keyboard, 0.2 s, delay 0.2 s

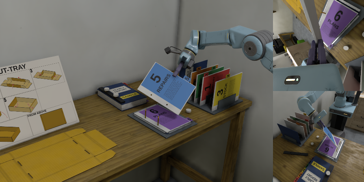R 185 537 1385, -53 70 -48, 4 59 80, 4. Base. Camera 1531, 1 41 91, 100 -3 0

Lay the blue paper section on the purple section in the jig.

> a7 f11 s11 k9 e8 l3 x4
